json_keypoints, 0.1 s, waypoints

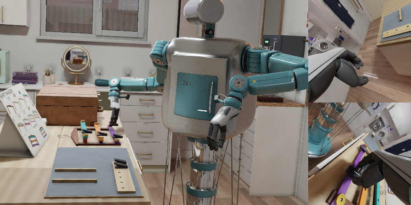R -2 -572 59, 17 -10 -98, 68 73 5, 19, tips 14 29 124, 24 63 125, 6 64 125. L 420 273 172, 0 1 -100, -100 0 0, 34, tips 15 -22 124, 23 -72 125, 7 -72 125. Base. Camera 1704 910 530, -81 -57 -15, -58 81 5
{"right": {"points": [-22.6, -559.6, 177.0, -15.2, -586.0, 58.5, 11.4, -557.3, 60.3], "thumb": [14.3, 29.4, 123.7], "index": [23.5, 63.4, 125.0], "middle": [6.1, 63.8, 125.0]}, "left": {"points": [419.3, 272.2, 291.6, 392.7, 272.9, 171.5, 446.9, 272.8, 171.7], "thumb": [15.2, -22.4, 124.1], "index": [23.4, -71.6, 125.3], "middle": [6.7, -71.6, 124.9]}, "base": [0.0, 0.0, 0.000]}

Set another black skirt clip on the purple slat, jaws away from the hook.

{"right": {"points": [-22.9, -560.2, 163.0, -10.5, -580.7, 44.8, 6.7, -562.6, 46.1], "thumb": [16.3, 41.4, 120.7], "index": [22.8, 57.2, 123.4], "middle": [5.5, 57.5, 122.4]}, "left": {"points": [419.9, 271.3, 291.4, 393.1, 272.5, 171.3, 447.8, 271.8, 171.5], "thumb": [15.1, -21.5, 124.2], "index": [24.4, -70.8, 125.2], "middle": [6.7, -72.1, 125.0]}, "base": [0.1, 0.0, 0.000]}
